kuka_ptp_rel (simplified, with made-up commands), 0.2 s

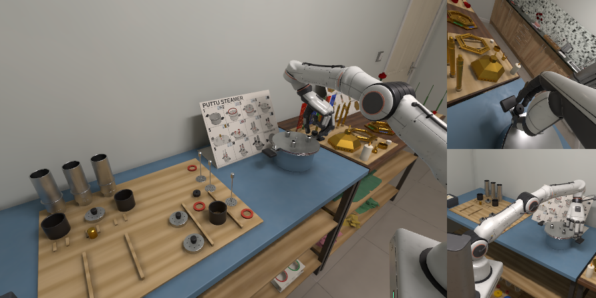R joints 38 61 35 -83 144 75, 519 -488 134, 0 0 -100, -99 -12 0, 36, tips 21 38 177, 34 95 178, 9 95 178, -14 57 89, -30 56 83. Torso joints 527. Base. Camera 383 532 571, 46 -73 -50, -84 -54 2

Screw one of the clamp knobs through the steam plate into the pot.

PTP_REL {A1 -0.90, A2 -5.95, A3 10.47, A4 6.87, A5 -13.62, A6 4.80}
GRIP(35.5)
SET_ring({ring_x 0.1, ring_y -0.3, ring_z 2.0})
